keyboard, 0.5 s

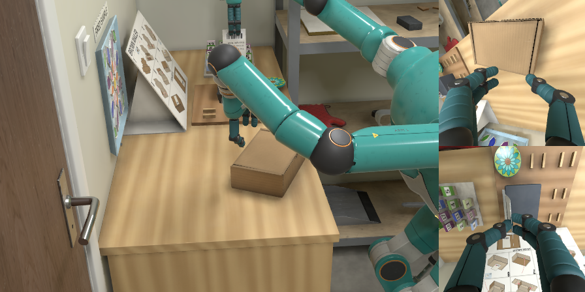R 25 583 1839, -1 100 -4, 0 -4 -100, 0, tips 0 -7 145, 12 6 146, -12 7 146. L 36 643 1237, 18 91 37, -36 41 -84, 46, tips 0 32 146, 12 -30 146, -12 -31 147. Base. Camera 801, -2 48 88, 100 4 0

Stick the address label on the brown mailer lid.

R> d1 s25 k2 e5
